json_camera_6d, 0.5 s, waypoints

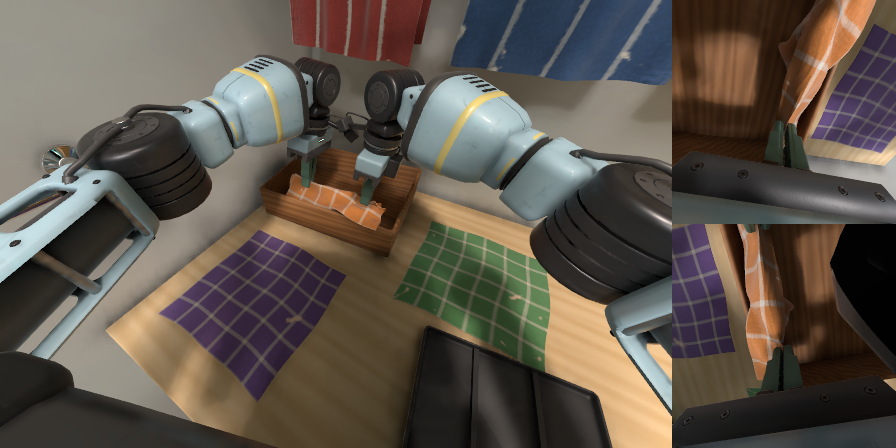R 66 -57 520, -12 69 72, 43 -61 66, 2. L -68 -104 573, -15 76 64, -43 53 -73, 5. Base. Head 12 45. Camera 442, 0 -71 -71
{"right": {"position": [0.066, -0.057, 0.520], "rotation": [-0.894, -0.388, 0.224, 0.432, -0.615, 0.660], "gripper": 0.002}, "left": {"position": [-0.068, -0.104, 0.573], "rotation": [0.889, 0.384, -0.251, -0.434, 0.528, -0.730], "gripper": 0.005}, "base": [0.000, 0.000, 0.000], "head": [0.210, 0.785]}

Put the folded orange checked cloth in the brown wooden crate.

{"right": {"position": [0.067, -0.050, 0.531], "rotation": [-0.894, -0.387, 0.224, 0.432, -0.615, 0.660], "gripper": 0.000}, "left": {"position": [-0.067, -0.097, 0.584], "rotation": [0.888, 0.385, -0.249, -0.434, 0.528, -0.730], "gripper": 0.000}, "base": [0.000, 0.000, 0.000], "head": [0.211, 0.785]}
